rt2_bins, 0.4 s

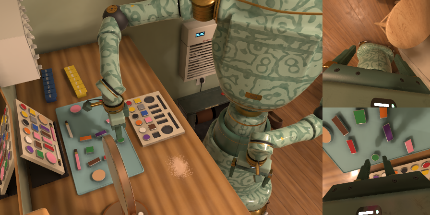R 443 -416 858, -1 0 -100, -77 -64 1, 35. L 346 59 687, 0 0 -100, 0 -100 0, 110. Base. Camera 1029 -32 1651, -67 -25 -70, -36 93 1

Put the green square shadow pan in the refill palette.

0 173 86 121 128 128 116 173 128 128 128 128 128 128 0 128 128 128
